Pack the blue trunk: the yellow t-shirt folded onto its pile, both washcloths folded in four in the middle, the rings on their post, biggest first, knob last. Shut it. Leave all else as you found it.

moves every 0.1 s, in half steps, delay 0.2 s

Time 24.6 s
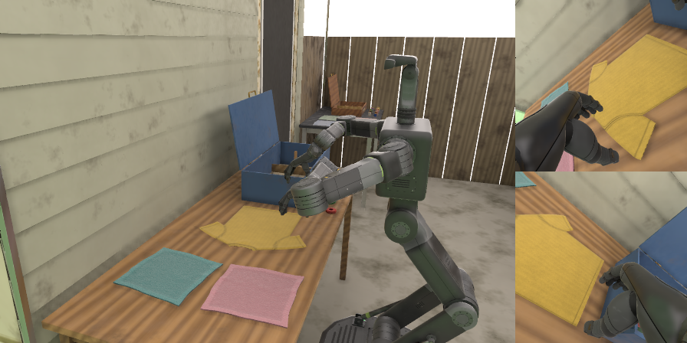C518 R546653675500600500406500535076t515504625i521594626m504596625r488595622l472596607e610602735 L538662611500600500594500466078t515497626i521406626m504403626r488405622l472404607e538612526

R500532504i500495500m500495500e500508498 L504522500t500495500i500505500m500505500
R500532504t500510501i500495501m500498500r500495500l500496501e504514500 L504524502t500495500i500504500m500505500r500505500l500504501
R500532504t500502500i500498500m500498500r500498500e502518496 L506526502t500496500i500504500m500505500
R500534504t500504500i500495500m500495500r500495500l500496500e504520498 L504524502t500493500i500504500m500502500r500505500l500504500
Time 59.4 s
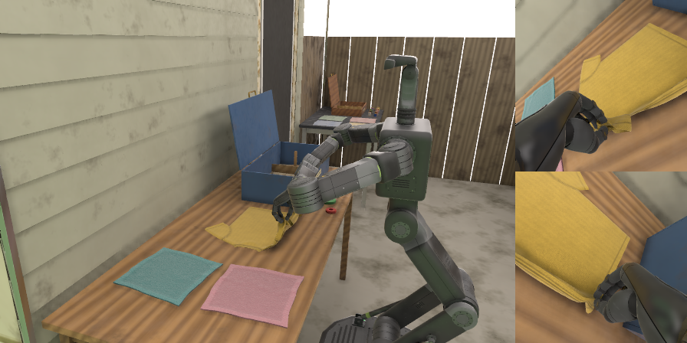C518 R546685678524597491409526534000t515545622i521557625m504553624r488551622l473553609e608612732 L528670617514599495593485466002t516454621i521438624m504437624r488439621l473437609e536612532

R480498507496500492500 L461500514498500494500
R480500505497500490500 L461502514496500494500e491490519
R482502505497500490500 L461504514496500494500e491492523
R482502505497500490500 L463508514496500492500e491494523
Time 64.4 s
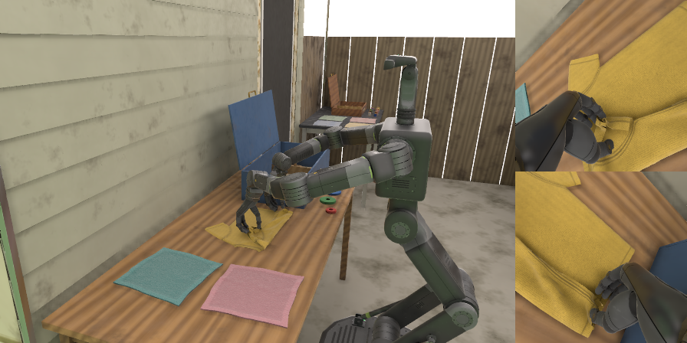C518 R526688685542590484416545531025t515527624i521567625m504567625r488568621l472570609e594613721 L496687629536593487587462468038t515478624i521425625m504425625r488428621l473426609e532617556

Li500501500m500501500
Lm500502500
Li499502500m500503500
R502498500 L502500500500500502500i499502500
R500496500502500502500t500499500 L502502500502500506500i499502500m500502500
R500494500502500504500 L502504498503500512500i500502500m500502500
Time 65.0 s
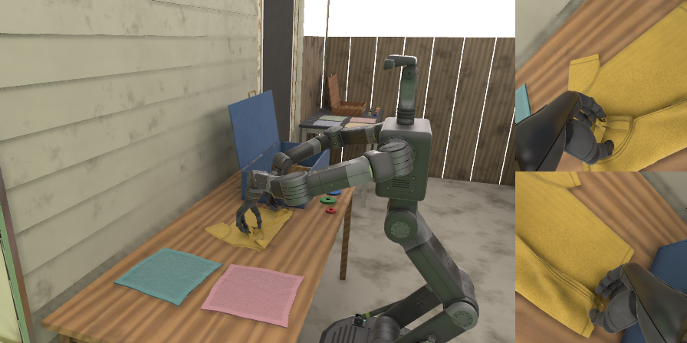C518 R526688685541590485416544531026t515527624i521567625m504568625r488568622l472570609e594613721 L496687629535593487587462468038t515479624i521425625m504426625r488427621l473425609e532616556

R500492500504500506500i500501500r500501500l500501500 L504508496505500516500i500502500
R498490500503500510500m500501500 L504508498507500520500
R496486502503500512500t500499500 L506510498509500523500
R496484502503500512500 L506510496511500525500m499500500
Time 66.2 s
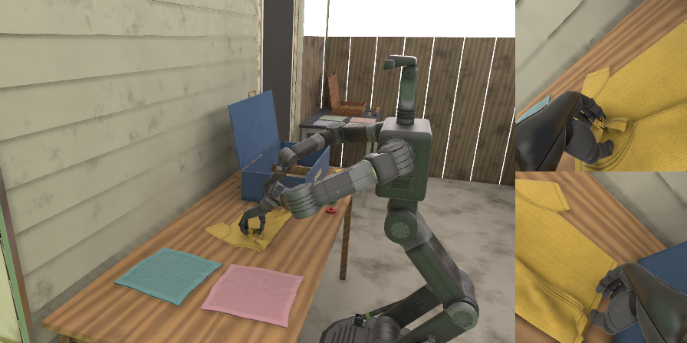C518 R521680687522597492409523534029t515525624i521569625m504569625r487570622l472571609e597609725 L496691629495600502594505465036t515479624i521428625m504428625r488427621l473425609e535622544

R484478507505500516500 L504506498507500514500e507510490
R486482505505500512500 L504506498505500512500
R490488503503500510500 L502504498503500510500t500501500i500499500m500499500r500499500l500499500
R492492502504500506500 L502504498502500506500t500502500i500497500m500497500r500498500l500498500
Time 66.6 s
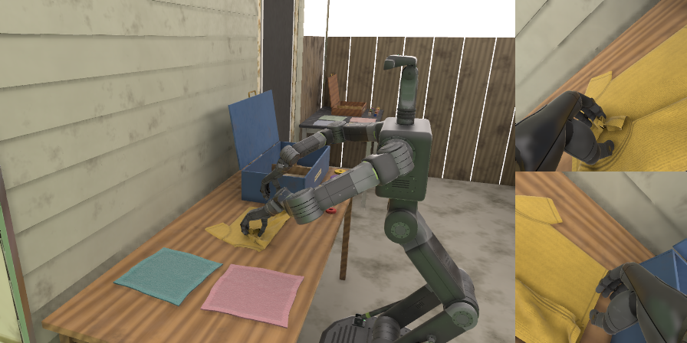C518 R517676688512599495407512534029t515525624i521569625m504569625r487570622l472571609e598607726 L497692629484599506592517466037t515479624i521428625m504427625r488427621l473425609e537626542

R494494504502500506500 L500502500502500504500t500501500i500498500m500498500r500499500l500499500
R492492504502500504500 L498500502t500505500i500495500m500495500r500496500l500496500
R492494504502500504500 L496500502500500504500t500503500i500498500m500498500r500499500l500499500
R492494502502500504500 L494500502500500504500t500508501i500493500m500493500r500495500l500495500
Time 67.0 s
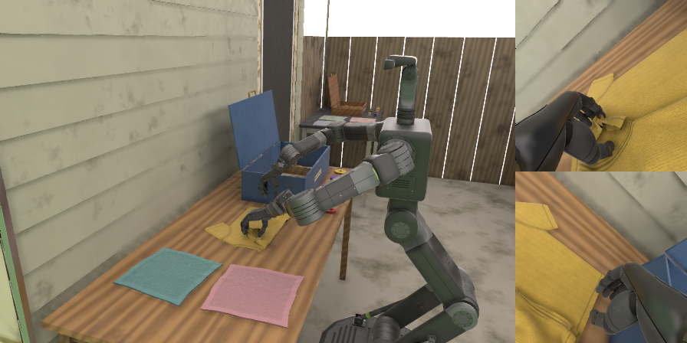C518 R515674689507600497406507535029t515525624i521569625m504569625r487570622l472571609e598607726 L496692629480598508592521466040t515480624i521425625m504425625r487426621l473424609e538626541

R492496502502500506500 L496500500502500504500t500505501i500497500m500497500r500499500l500499500
R492496504502500506500 L496500500t500509500i500492499m500492499r500494500l500495500
R494496504502500506500 L498500500502500502500t500505500i500498500m500499500r500498500l500498500
R494496504502500504500 L496500502500500504500t500511499i500496500m500496500r500494500l501496500
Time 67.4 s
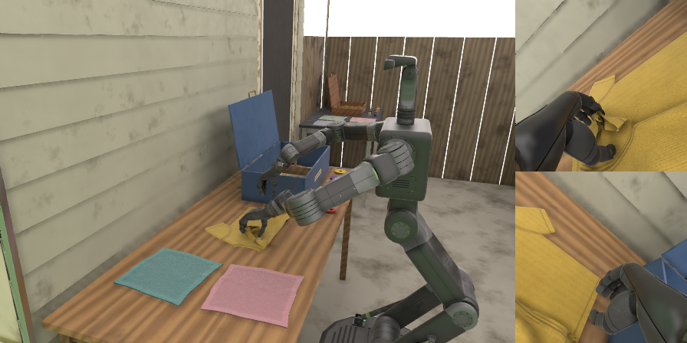C518 R513673689504600498406504535029t515525624i521569625m504569625r487570622l472571609e598607726 L495692629478597508591523466051t515485625i521420625m504420625r487422621l472420609e538627542

R494498502502500504500 L496500502502500504500t500507499i500501500m500501500r500498500l500497500
R492500502502500504500 L496500502502500504500t500511499i500497500m500496500r500494500l501496500
R492500504 Lt500506499i500499500m500499500r500498500l500496500
R492500504 L498500502500500504500t500510499i500494500m500494500r500494500l500495499
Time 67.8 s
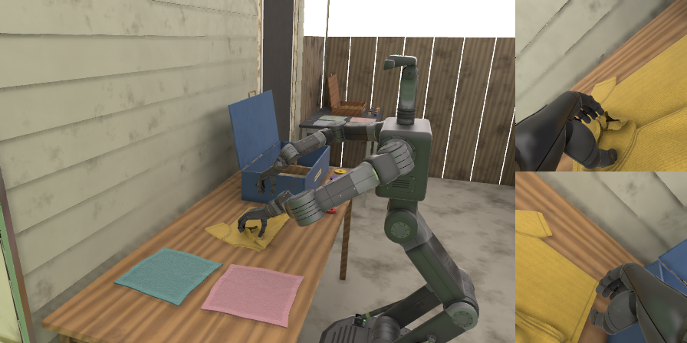C518 R511672690501600500406501535029t515525624i521569625m504569625r487570622l472571609e598607726 L494691630476597509591525466061t515492624i521417625m504417625r487417621l473415609e538627542

R492500504 L496500502t500506500i500498500m500498500r500498500l500499500
R492502502 L496500502502500504500t501509500i500494500m500494500r500494500l500495499
R492502504e494496496 L496500500t501505500i500498500m500498500r500498500l500497500
R492502504e492492496 L496500500502500504500t501508499i500494500m500494500r500494500l500494498
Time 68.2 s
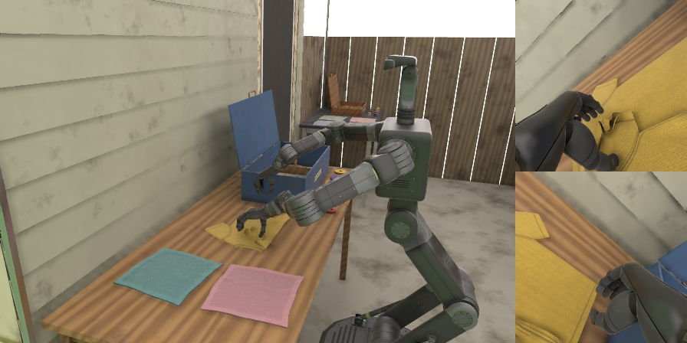C518 R509672691500600500406500535029t515525624i521569625m504569625r487570622l472571609e597607726 L493691630475596509590527466072t515499624i521412625m504412625r487412621l473411609e538627542

R492500504 L496500500t501505500i500498500m500498500r500498500l500498499
R492500502 L496500502502500504500t500508499i500494500m500494500r500494500l500495498
R492500504 L498500502
R494500502 L498500502502500504500
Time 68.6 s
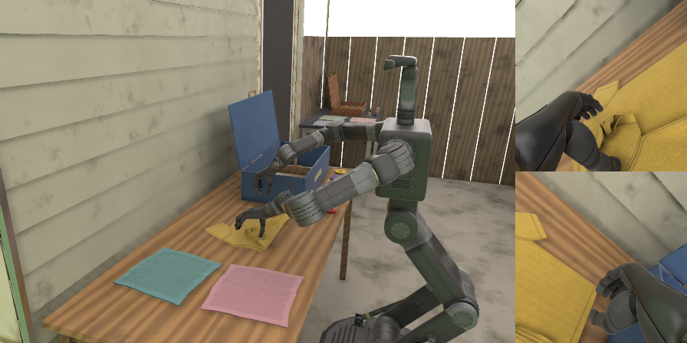C518 R507672692500600500406500535029t515525624i521569625m504569625r487570622l472571609e596606725 L492690630473596510590529466082t515504624i521407625m504407625r487407622l473407608e538628542

Lt500502500
hold
Lt500499501
Lt500498501
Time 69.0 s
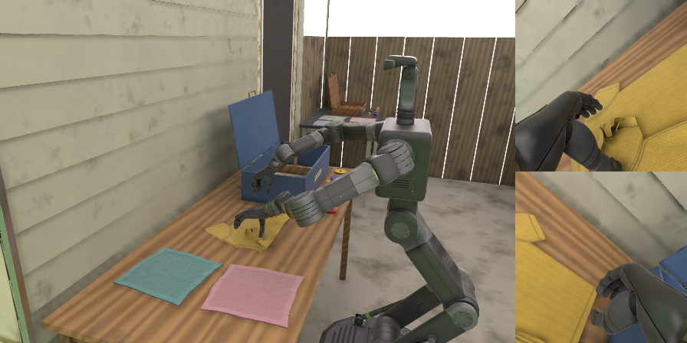C518 R506672692500600500406500535029t515525624i521569625m504569625r487570622l472571609e595606724 L491690631471595511589531467090t515508623i521404625m504404625r487404622l473403606e538628542

L502502500500500500500t500495501i500501500m500501500r500501500
L500498500t500494501i500502500r500506500l500505502
L498494500500502498500t500490502i500504501m500503501
L496488500498504496500t500496500i500502500m500502500r500501500l500501501
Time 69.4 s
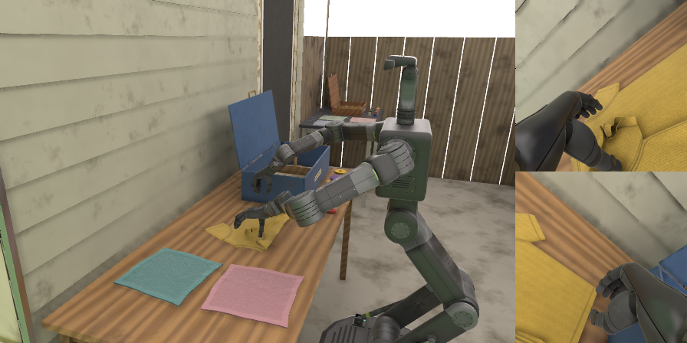C518 R506672692500600500406500535029t515525624i521569625m504569625r487570622l472571609e595606724 L492690631472595511589530467087t515506624i521404625m504404625r487404622l473403606e538628542

L496482502498506496500t500499500r500502500l500502501
L494480504498508496500t500497500i500503500m500501500
L492480504496508494500t500500499i500503500m500505500r500503500e490472499
L488478503496508492500t500499499i500504500e488468501
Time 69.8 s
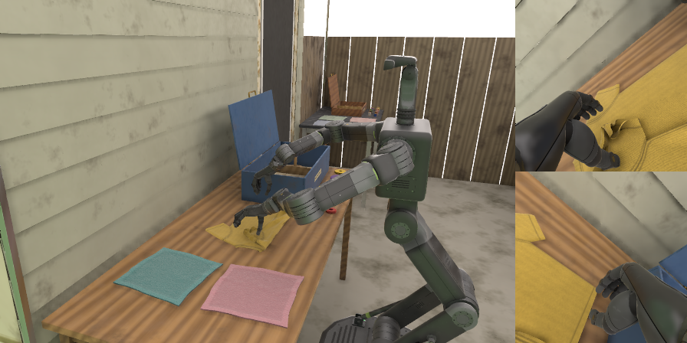C518 R506672692500600500406500535029t515525624i521569625m504569625r487570622l472571609e595606724 L491687631474596510589528464079t515500625i521407626m504406625r487408622l473407608e537626542

L488480503496508492500t500497499i500503500m500505500r500504500l500503501e488470503
L488486503496508492500i500504500m500504500r500503500
L486486505496510494500t500495500i500504500m500505500r500505500l500505501
L484488507496512494500t500495500i500504500
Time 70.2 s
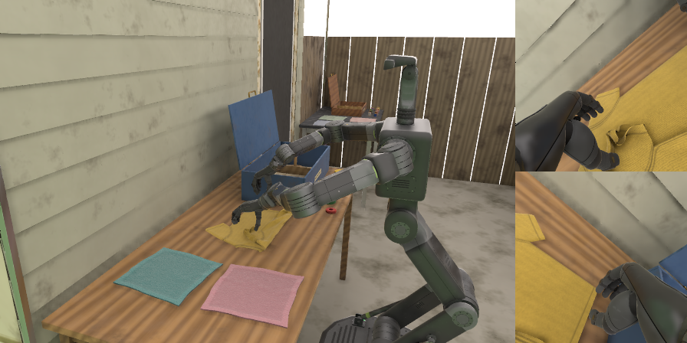C518 R506672692500600500406500535029t515525624i521569625m504569625r487570622l472571609e595606724 L489684632480597509588522458071t515497624i521411626m504411625r487412622l473410609e535621542

L484488507496514494500t500495500i500504500m500505500r500505500l500504500
L482490507494516494500t500495500i500504500
L480490507494516494500t500495500i500504500m500505500r500505500l500503500
L477492509494516494500t500495500i500505500m500504500l500503500
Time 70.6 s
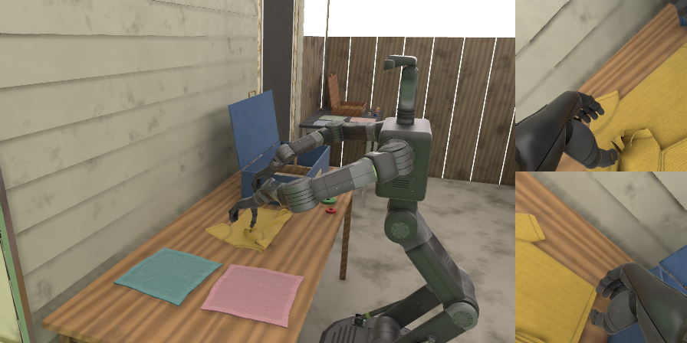C518 R506672692500600500406500535029t515525624i521569625m504569625r487570622l472571609e595606724 L485681633485599508585517450060t515492624i521416626m504417625r487417622l473415610e534617543

L475490511496514494500t500495500i500505500m500505500r500505500l500503500
L473490512496514494500t500496500i500505500l500503500
L471492510494514494500t500496500i500505500m500505500r500505500l500503500
L467492512494516494500t500496500l500503500
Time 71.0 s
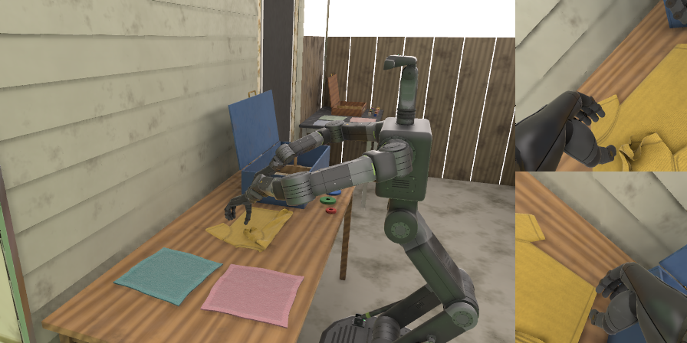C518 R506672692500600500406500535029t515525624i521569625m504569625r487570622l472571609e595606724 L481679635490599506580512441049t515486624i521422626m504422625r487422622l473419610e532612546

L467494512494516494500t500496500i500505500m500505500r500505500l500503500
L465494514496514494500t500496500l500503500
L465496514496514494500t500496500i500504500m500504500r500504500l500503500e495490544
L467496514496514494500t500496500i500503500l500503500
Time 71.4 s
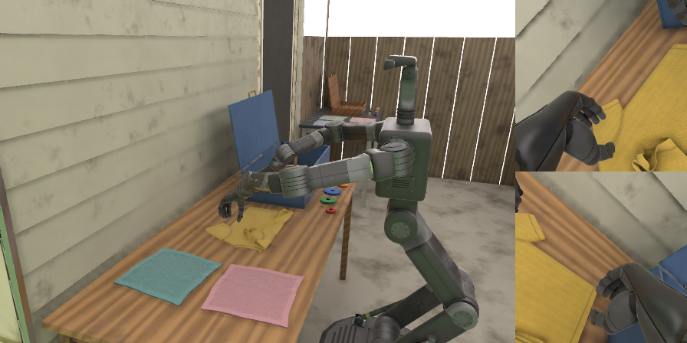C518 R506672692500600500406500535029t515525624i521569625m504569625r487570622l472571609e595606724 L475678637495600503574505433039t515482624i521427626m504427625r487427622l473423610e530609552

L471498512496512496500t500496500i500503500m500503500r500503500l500503500
L479500509496510498500t500499500i500501500m500501500l500504500
L486500505498506498500t500496499i500503499m500502499r500501500
Lt500498500i500501500m500501500
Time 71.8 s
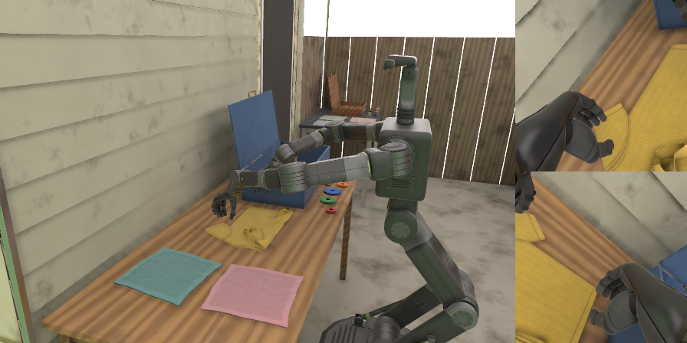C518 R506672692500600500406500535029t515525624i521569625m504569625r487570622l472571609e595606724 L468678640500600501568501427031t515477624i521431626m504431625r487431622l472426610e530608560

L498500500t500497500i500502500m500501500
Lt500494499i500503499m500502500
Lt499500500i500499500m500499500
Lm500499500
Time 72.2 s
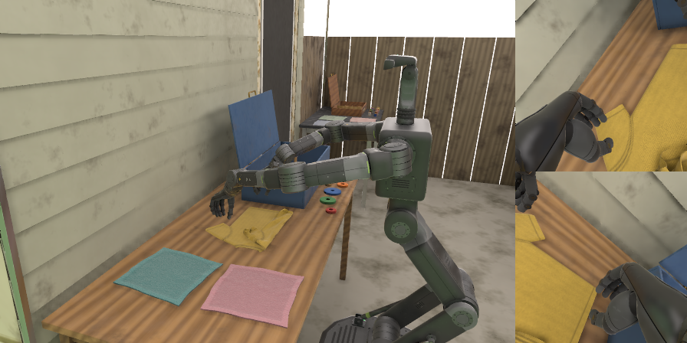C518 R506672692500600500406500535029t515525624i521569625m504569625r487570622l472571609e595606724 L467677640500600500567500425027t515474624i521433625m504432625r487431622l472429610e530609564

Lt500503501 B504500500
B515500500
B528500500
B535500500
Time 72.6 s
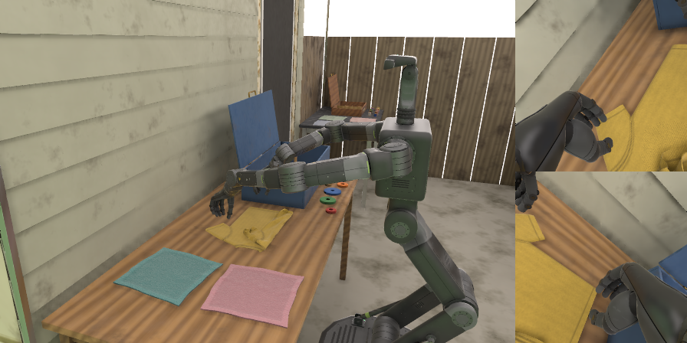C518 R506672692500600500406500535029t515525624i521569625m504569625r487570622l472571609e595606724 L466677640500600500567500425028t515475624i521432625m504432625r487431622l472429610e530609564

B533500500
B522500500
hold
L510494497
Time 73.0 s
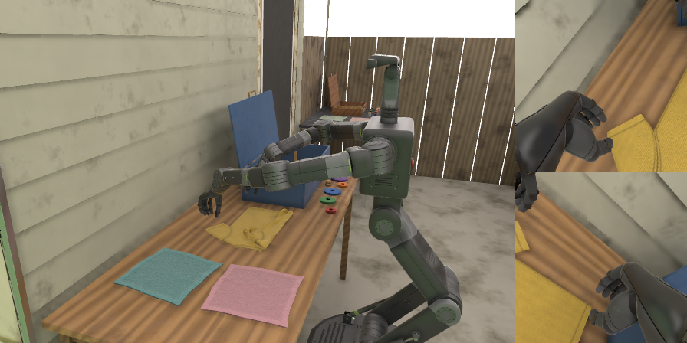C518 R492673698500600500406500535029t515525624i521569625m504569625r487570622l472571609e583606729 L452678646501600500567499426028t515475625i521432625m504432625r487431622l472429610e518609568

hold
hold
hold
hold
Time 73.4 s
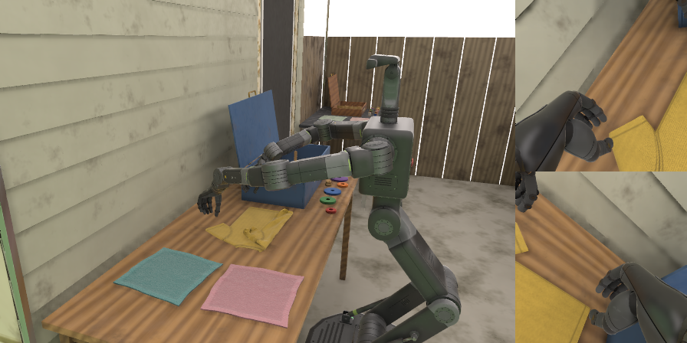C518 R493672697500600500406500535029t515525624i521569625m504569625r487570622l472571609e581606730 L453677645500600500567500425028t515475625i521432625m504432625r487431622l472429610e516609569

hold
hold
R500506500 L500502500
R500512500 L500506500
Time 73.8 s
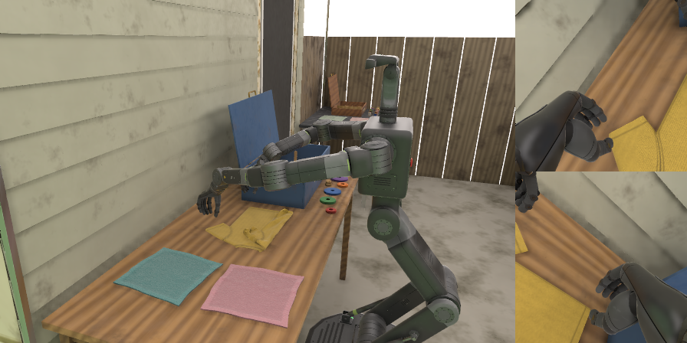C518 R492672697500600500406500535029t515525624i521569625m504569625r487570622l472571609e581606730 L452677646500600500567500425028t515475625i521432625m504432625r487431622l472429610e516609569

R500520500500502500500 L500512502500502500500
R500524502m500499500r500499500 L500514500
R500530502500504500500i500499500 L500518500
R498534502i500501500l500499500 L498522500500502500500
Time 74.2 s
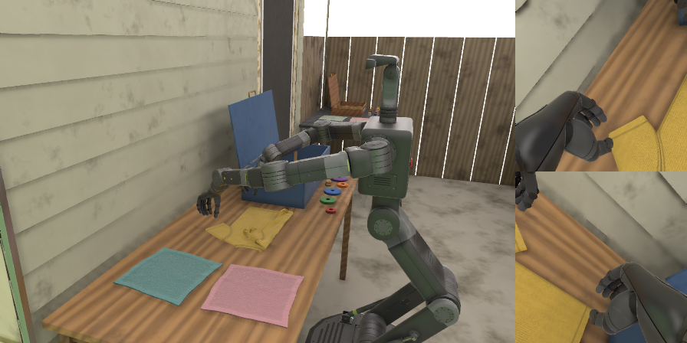C518 R492675698500600500406500535029t515525624i521569625m504569625r487570622l472571609e581607729 L452679646500600500566500425028t515475625i521432625m504432625r487431622l472429610e516610570

R498536502500504500500t501504500i500498500m500499500 L498526502
R500538502t500501500r500499500 L500528502500502502500
R500538502500504500500t501503500m500499500 L500528500500502502500
R500538500t500499500l500499500 L500526498
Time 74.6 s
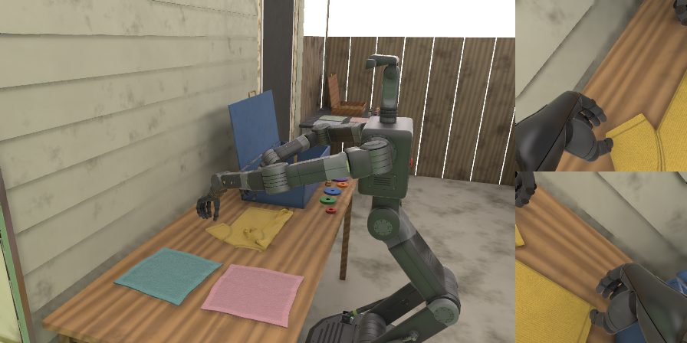C518 R491681698500600500407500537027t515527624i521569625m504568625r487569622l472571609e580611728 L452683646501600500565500424028t515475625i521432625m504432625r487431622l472429610e517613572

R500536500500504502500 L500530500500502500500
R502536500e495514490 L500530500500502500500
R502532500 L502530500
R500528500 L502526500
